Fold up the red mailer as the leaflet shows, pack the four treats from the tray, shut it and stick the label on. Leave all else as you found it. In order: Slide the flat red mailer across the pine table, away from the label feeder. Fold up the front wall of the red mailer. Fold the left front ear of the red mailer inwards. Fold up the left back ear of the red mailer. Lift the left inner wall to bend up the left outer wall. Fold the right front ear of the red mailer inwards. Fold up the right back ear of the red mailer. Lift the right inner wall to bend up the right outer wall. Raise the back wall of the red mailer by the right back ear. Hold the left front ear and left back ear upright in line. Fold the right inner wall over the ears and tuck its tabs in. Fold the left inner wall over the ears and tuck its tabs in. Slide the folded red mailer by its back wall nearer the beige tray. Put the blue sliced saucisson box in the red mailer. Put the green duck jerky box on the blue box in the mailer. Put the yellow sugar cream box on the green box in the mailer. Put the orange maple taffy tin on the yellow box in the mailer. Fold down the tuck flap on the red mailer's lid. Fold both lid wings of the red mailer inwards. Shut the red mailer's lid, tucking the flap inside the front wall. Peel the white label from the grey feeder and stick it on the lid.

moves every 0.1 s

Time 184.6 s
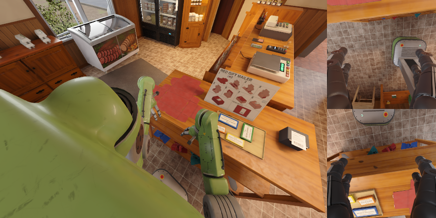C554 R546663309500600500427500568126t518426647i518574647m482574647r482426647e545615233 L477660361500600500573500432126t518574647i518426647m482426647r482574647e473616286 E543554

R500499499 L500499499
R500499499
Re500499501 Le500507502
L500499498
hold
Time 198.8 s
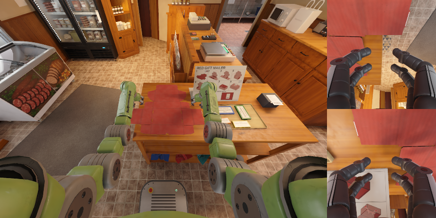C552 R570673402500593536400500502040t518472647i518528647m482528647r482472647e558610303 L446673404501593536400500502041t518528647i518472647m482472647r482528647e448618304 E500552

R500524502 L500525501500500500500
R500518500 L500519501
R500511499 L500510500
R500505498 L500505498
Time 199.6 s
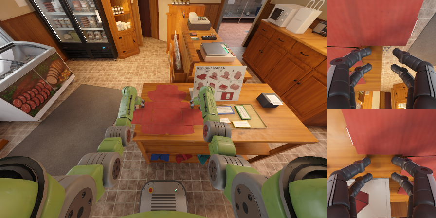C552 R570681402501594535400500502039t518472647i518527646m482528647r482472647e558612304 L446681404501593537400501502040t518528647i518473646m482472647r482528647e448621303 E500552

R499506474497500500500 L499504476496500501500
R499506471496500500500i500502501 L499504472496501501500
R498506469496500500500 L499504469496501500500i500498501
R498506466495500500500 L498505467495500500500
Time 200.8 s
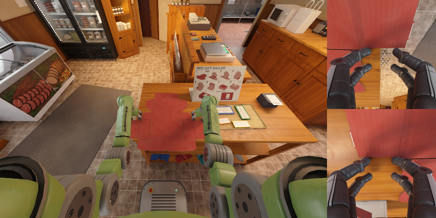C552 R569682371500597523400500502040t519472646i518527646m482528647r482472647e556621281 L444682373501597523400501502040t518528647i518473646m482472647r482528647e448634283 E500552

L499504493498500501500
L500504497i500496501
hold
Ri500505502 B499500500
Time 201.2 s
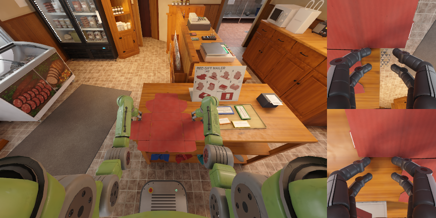C552 R569682371500597522400499502040t519472646i518527646m482528647r482472647e556621281 L444682372501598521400501502040t518528647i518472646m482472647r482528647e448634283 E500552

Rt499500501i500506502 B491501500
L500504497 B479501499
B470502499
R499506488499500499500 Li500496502 B473502499
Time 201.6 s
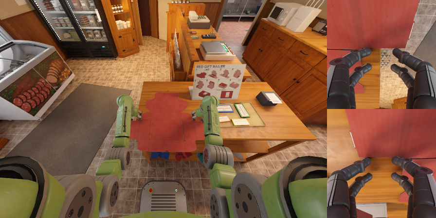C552 R569682369500598522400500502040t518472647i518528647m482528647r482472647e556620278 L444682371501598521400501501040t518528647i518473646m482472647r482528647e448633280 E500552

Rt501500500i500506501
Ri500505501 Li500497502
hold
Ri500502501
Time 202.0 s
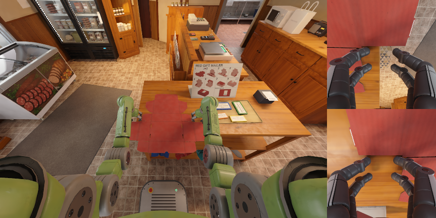C552 R569682371500598522400500502043t519472647i518531647m482528647r482472647e556621283 L445682373501598521400501502043t518528647i518470647m482472647r482528647e448634285 E500552

R500506502499500500500i500501501 Li500500501
Rt500499500 Li500499501
Ri500500501
Li500499501
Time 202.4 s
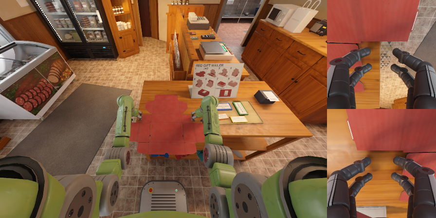C552 R569682371500598521400500502042t519473647i518530647m482528647r482472647e556620282 L445682373501598521400501502042t518528647i518471647m482472647r482528647e448633284 E500552

Rt500499500i500500501
Ri500499501
R500500500500500500500t500498500i500500501r500499500 L500500500500500500500i500500501
R499493500t500492500i500506501m500506500r500494500 L503490496500502501500
R497483500t500487500i500513501m500512500r500488500 L508474490501504502500
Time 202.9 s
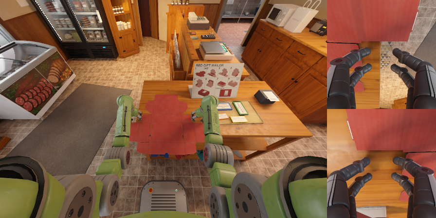C552 R568681370500598520400499502046t519470647i518531647m482529647r482471647e556620281 L445681372502598521400501502042t518528647i518471647m482472647r482528647e448633283 E500552

R491477498t500485500i500516500m500517500r500484500 L514469481502509503500i500501500
R484479494499500500500t500487500i500513499m500515500r500485500 L517477473503514504500i500501499
R478487491497500500500 L518489469503518505500
R475494490497500500500 L518494468503519506500
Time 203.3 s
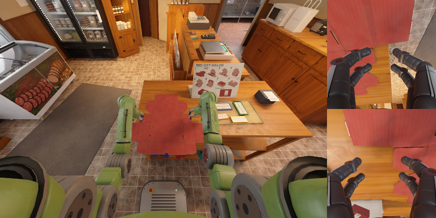C552 R562674369500598519400499502078t519453647i518547647m482546647r482454647e553618280 L451672363500597524402495520041t518528647i518472647m482472647r482528647e450635274 E500552

R474500490496500500500 L519496469503519506500
R474502490496500500500 L520496470503518505500
R474501490496500500500 L519496470503518505500
R474502489497500500500 L519496469503519505500
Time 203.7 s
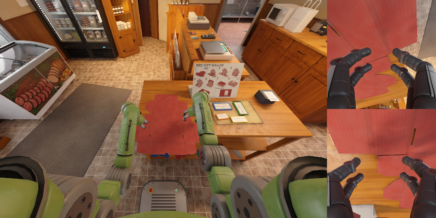C552 R552674365500599514400500502080t519452647i518548647m482547647r482453647e550617279 L459670350499596529411486544041t518528647i518472647m482472647r482528647e452639261 E500552

R474500489497500500500 L519496469503519505500
R474500489497500500500 L519497469503518505500
R474501490496499500500 L519498470503518506500
R474502490496499501500 L518500470503518506500
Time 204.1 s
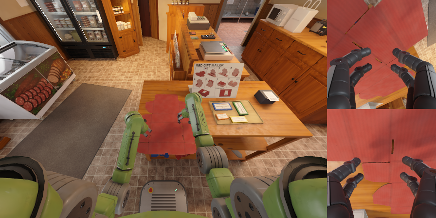C552 R541675361501600510400501502080t519452647i518548647m482547647r482452647e547616278 L467669338500594534428476565041t518528647i518472647m482472647r482528647e451641248 E500552

R474501490497500501500 L517501471503518507500
R474501489497500500500 L516502472502518507500
R474501489497500500500 L516502473502518507500
R474500490496500500500 L516504472503518507500
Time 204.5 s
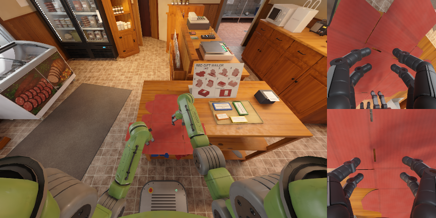C552 R530675357500600505400500502080t519452647i518548647m482547647r482452647e543615278 L474669327500593538449467580041t518528647i518472647m482472647r482528647e448641238 E500552

R474500490496500500500 L515504472503517507500
R474501490497500501500 L515504473503517507500
R480501492498500501500 L516504473502518507500
L516503472502518508500
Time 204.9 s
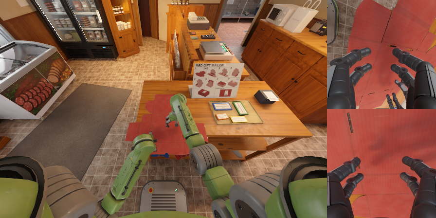C552 R520676353500600501400500502080t519452647i518548647m482547647r482452647e540614278 L480671316500591542475459588041t518528647i518472647m482472647r482528647e441641229 E500552

L516503472503518508500
R501500499 L516503472503518507500
L512503479502513505500
hold
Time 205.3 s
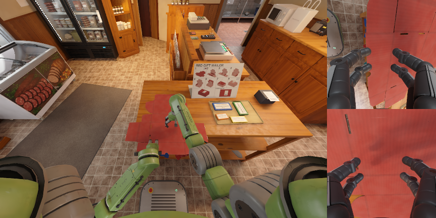C552 R520676353500600500400500502080t519452647i518548647m482547647r482452647e540614278 L486672307501589545499455589041t518528647i518472647m482472647r482528647e432639227 E500552

hold
hold
L501500499
hold
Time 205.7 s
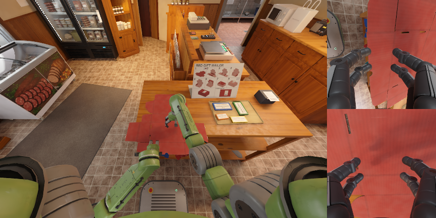C552 R520676353500600500400500502080t519452647i518548647m482547647r482452647e540614278 L486672306501589546501454589041t518528647i518472647m482472647r482528647e432639227 E500552

hold
R501499499
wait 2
R500502499 L500502499
R500513499 L500513498500501500500
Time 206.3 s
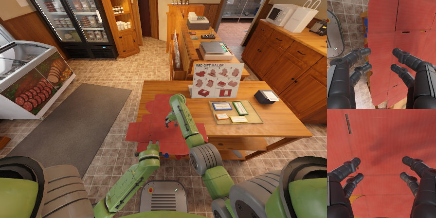C552 R520676353500600500400500502080t519452647i518548647m482547647r482452647e540614278 L487673306501589545501455589041t518528647i518472647m482472647r482528647e432639227 E500552

R499523498 L500526498
R499522498 L499533501
R499514499500500500500 L499530506
R500511499 L500517513
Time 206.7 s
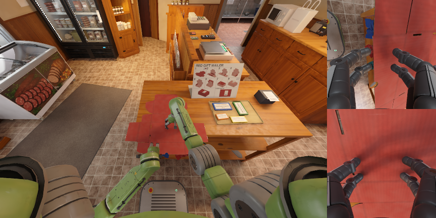C552 R519682354500600501400500502080t519452647i518548646m482547647r482452647e540616279 L486684307501589545502455589041t518528647i518472647m482472647r482528647e431640226 E500552

R501514499m500501500 L501504518500500500500
Rm500502500 L501492515
L500486508
Ri500501501 L500481506499500500500
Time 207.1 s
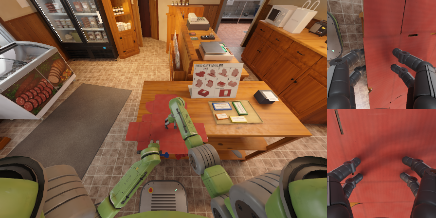C552 R519683355500600501400500502080t519452646i518548646m482547646r482451646e540617280 L486683312501589545502455589042t518528647i518471647m482471647r482528647e435641228 E500552

Rr500501501 L501479507498500500500
Rm500502500 L501477511496500500500i500502500e516504514
R501514498r500502501 L501476515495500500500m500503499e521504520
Rm500503500 L501477520494500500500i500504500m500504499e525503526
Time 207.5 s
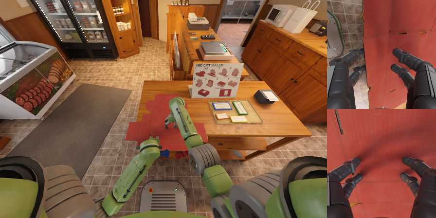C552 R520682355500600501400500502080t519452646i518548646m482547646r482451646e540616280 L486674315501591542502458591043t518528647i518469647m482469647r482528647e441642233 E500552

Ri500501502m500503501 L502479524493500501500i500505499
L501483527493500501500m500506499
Ri500502502r500502502 L501488530493500500500i500507498m500507498
L501493532493500500500m500507498
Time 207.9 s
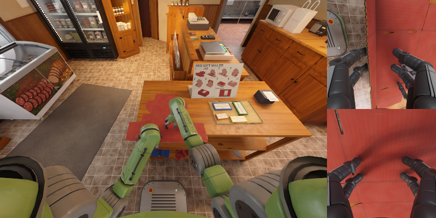C552 R519682355499600501400499502080t519452647i518548646m482547647r482451646e540616280 L486667324501594533502467594043t518528647i518469647m482469647r482528647e450642245 E500552

R501514498m500503500 L501498533493500500500i500507498m500507498
R501514498498499499500 L501502532m500507499
L501506530498500500500i500506499
Rr500502501 L501510527i500506499
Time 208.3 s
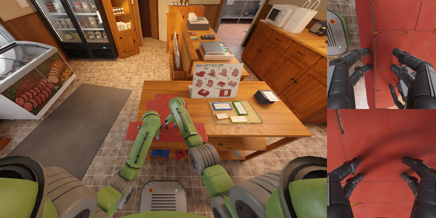C552 R519682355500600501400500502080t519452647i518548647m482549647r482452647e540616280 L487668336501596526503474596041t518528647i518472646m482472646r482528647e456640257 E500552

L500512523
L500512517
L500511512
Rm500499500 L500508508500499500500
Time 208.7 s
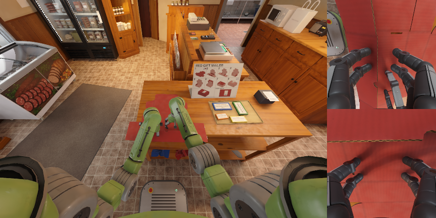C552 R519682355500600501400499502081t519452647i518548647m482550647r482452646e540616281 L487671342501597526503474597041t518528647i518472646m482472646r482528647e458640262 E500552

hold
Rm500498500
L500506505501500500500
Li500507500m500507500
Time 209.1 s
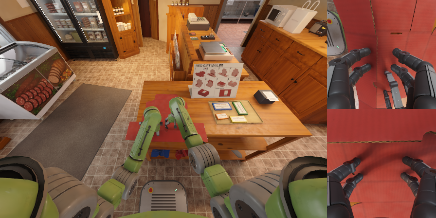C552 R519682355499600501400499502080t519452647i518548647m482549647r482452646e540616281 L487671343501597525502475597042t518528647i518471646m482471646r482528647e458640263 E500552

Lm500508500
Rt500497500i500505501m500503500r500499502 L500505502t500503500i500504501m500505500r500503500
Rt500491500i500512501m500509500r500492502 L500499495t500508500i500498501m500499500r500509500
Rt500486500i500520500m500514500r500484501 L500492485t500514500i500490501m500491500r500514500
Rt500486500i500528498m500517500r500475499 L500489476502500500500t500517500i500480500m500481500r500517500
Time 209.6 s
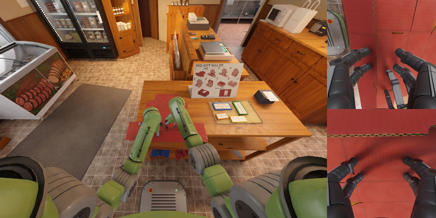C552 R519682355500600501400500502090t519443647i518550648m482556647r482452648e540616280 L487669340500597525502475597052t518536647i518469647m482469647r482535647e457640260 E500552

Rt500488500i500531496r500471497 L500490470502500500500t500518500i500473499m500473500r500518500
Rt500492499i500516496r500470495 L500495466504500500500t500517500i500471498m500469498r500519500
R504512496t500496500i500498500r500477494 L500498465506500500500t500517500i500479499m500474498r500519500
R500497494498497500500i500491502r500500499 L498491465506498499500t500518499i500484499m500483499r500518499
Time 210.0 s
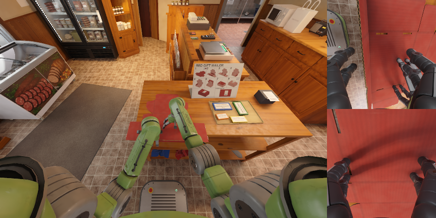C552 R519683354500600501400500502126t518432646i518576645m482569646r482421644e540616280 L487666326501595531502469595106t518559647i518437646m482435646r482558647e452641247 E500552

R498485491499494499500t500499500r500509502 L494481468504495499500i500491500r500514499
R497482493500488500500t500501500r500511503 L492481474500489497500t500508499m500498501
R497489494500484500500 L492489478497485495500t500503500
R498497495499481500500i500499500r500503501 L493496480496483495500t500501500
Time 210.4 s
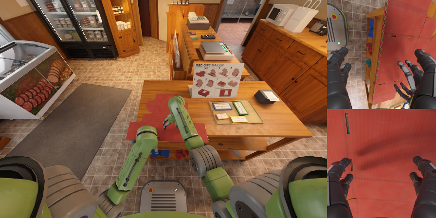C552 R518678351500600500401500487121t518432647i518569646m482568647r482430646e540615277 L484660315500594534488467594126t518572646i518428646m482427646r482572646e446638238 E500552

R498498496500481500500 L492499482497482495500
R498498496500481500500 L492500482497482495500
R497499495500481500500 L491500482496482494500e493495487
R497500495500481500500 L491501481496482494500e493495487
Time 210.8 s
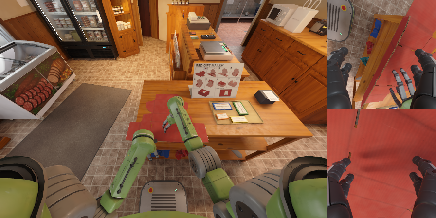C552 R518677350500600500407500463120t518432647i518568646m482568647r482431647e539616276 L481660308500595530465472589126t518572646i518428646m482428646r482572646e443636232 E500552

R498501495500481500500 L492501482497482495500e492495487
R498501495500480500500 L492501482497482495500
R498500495500481500500 L493502483497483495500
R498500495500481500500 L495502487497482495500
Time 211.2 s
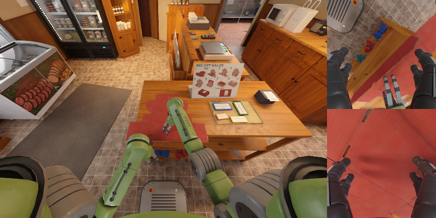C552 R516678348500600500423500436120t518432647i518568646m482568647r482431647e540618274 L477660301500597525439480577126t518572646i518428646m482428646r482572646e439633226 E500552

R498500495500481500500 L498501492497482496500
R498501495500481500500 L499501494498482496500
R498501495500481500500 L499501494498482496500
R498500495500481500500 L499502494498482496500
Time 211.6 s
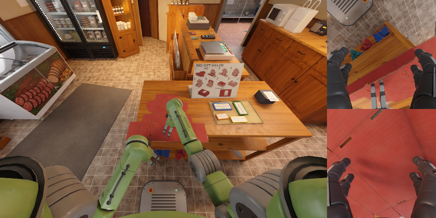C552 R515678346500600500443500418120t518432647i518568646m482568647r482431647e539619273 L476661298500598522420487558126t518572646i518428646m482428646r482572646e438631224 E500552

R498500495500481500500 L499502494498482496500
R498500495500481500500 L499502494498482496500
R497500495500481500500 L500502494499483496500
R497500496500481500500 L500502496499489498500
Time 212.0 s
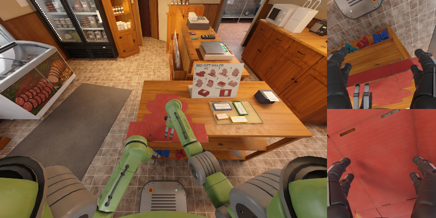C552 R514678345501600500468500405120t518432647i518568646m482568647r482431647e539620272 L476662296501598519407493536126t518572646i518428646m482428646r482572646e437628223 E500552

R498500496500481500500
R498500495500481500500
R498502495500482500500
R499511497500489500500
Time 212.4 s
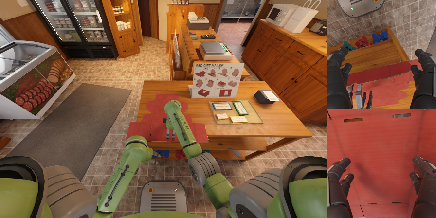C552 R513679343501600500495500400120t518432647i518568646m482568647r482431647e539622271 L475662295500598519406494533126t518572646i518428646m482428646r482572646e437628223 E500552

R500521498
R501520499
R501512499500500501500m500499500r500501500
hold
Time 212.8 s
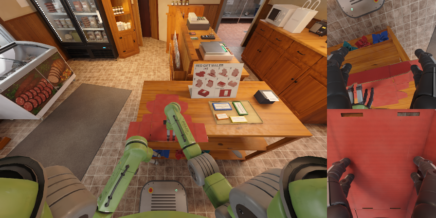C552 R513683344500600501499501400121t519432647i518569646m482570646r482432647e539624272 L475662296500598519406494533126t518572646i518428646m482428646r482572646e437628224 E500552

Ri500498501m500497501
Rm500497501
Rm500496501
hold
Ri500497502m500495502
Rr500501501
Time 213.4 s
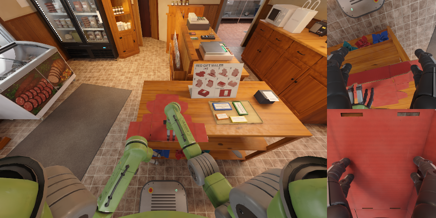C552 R513683344500600500499500400121t519432646i518569646m482570646r482432646e539623272 L475662296500598519406494533126t518572646i518428646m482428646r482572646e437628224 E500552

Rm500494502 L501501503
R501512497500500500500i500496502
Rm500494502
Rm500493502
hold
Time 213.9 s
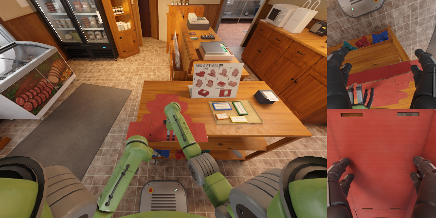C552 R513683344500600500499500400121t519432646i518569647m482569646r482431647e539623272 L476663296500598519406494533126t518572646i518428646m482428646r482572646e437628224 E500552

R501513498 L500504503t500496500i500504500m500504500r500496500
Ri500496501 L498521509t500490500i500510500m500509500r500490500
R501515498m500493501 L497537515500500499500t500488500i500513500m500512500r500488500
R501516498 L496542518t500490500i500512500m500512500r500488500
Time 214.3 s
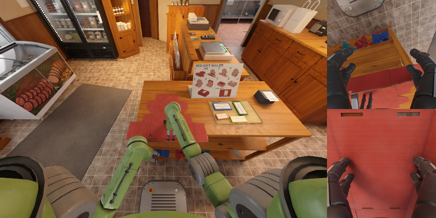C552 R513683345500600501499501400121t519432647i518569646m482569646r482432647e539623273 L475673300501598519406495533106t518561647i518439647m482439647r482561647e439632224 E500552

R501517498i500495502m500492502r500502501 L497536519t500493500i500512500m500511500r500488500
R501518497 L497524521t500495500i500512500m500512500r500488500
R501519497i500494502 L497512522t500495500i500512500m500512500r500488500
Rm500491503 L497504522t500494500i500512500m500512500r500488500
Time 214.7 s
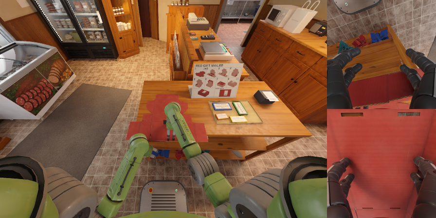C552 R513683345500600501499501400121t519432647i518570646m482570646r482432647e539624273 L473681308501598519406495533084t518554647i518453646m482453647r482547647e442636227 E500552

Ri500493503 L497502520t500492500i500512500m500512500r500488500
Rt499499501 L496501519500503501500t500491500i500512500m500512500r500488500
Rm500490503 L495500517500506502500t500491500i500512500m500512500r500488500
Rt499499500i500492503 L494501515500511502500t500491500i500512500m500512500r500488500
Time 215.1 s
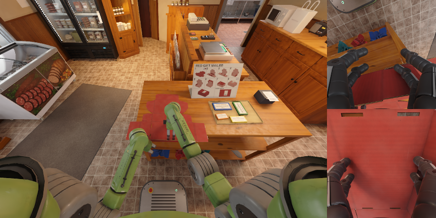C552 R513683345500600501499501400121t518432647i518569646m482569646r482432647e539623273 L472681315501598519408493538059t518543647i518468647m482467647r482533647e446637233 E500552

Rm500490503 L493502515500514503500t500490500i500511500m500512500r500489500
Rr500502500 L494502514500516503500t500488500i500505500m500505500r500495500
Rm500489503 L495501514500516503500t500488500i500504500m500504500r500496500
Ri500492503 L497501515500516503500t500495500i500501500
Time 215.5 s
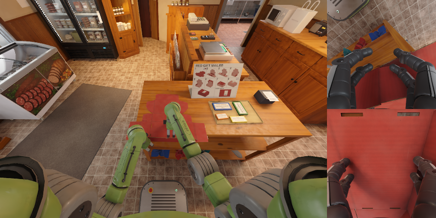C552 R513683345500600500499500400122t518432647i518569646m482569646r482432646e539623273 L469682319501598519419490558038t518529647i518475647m482475647r482525647e448639236 E500552

Ri500491503 L499501515500516503500t500495498i500512497m500512497r500488497
L500501514500516503500t500487496i500522492m500523492r500478492
Re502507494 L501501513500516503500t500480493i500530487m500530487r500470487e503506512
Rm500488503 L503501513500516504500t500484495i500519491m500520491r500479491
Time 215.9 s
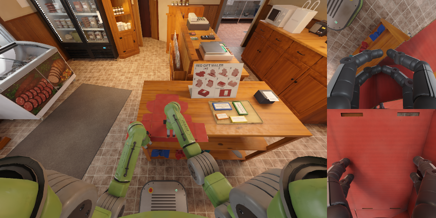C552 R513682345500600500499500400122t518432647i518569647m482569646r482431646e539623273 L469681324501598519435486575000t518513642i518499638m482494640r482506640e449639241 E500552

Rr500503501 L506499514501516503500t500507504i500481507m500481506r500519506
Rt500501500i500491502 L509499514500516503500m500482506r500521507
Rt500501500i500491502r500503502 L513499515500516502500m500480507r500518506
Ri500491502m500489503r500504502 L517500514500516502500m500479507r500511503
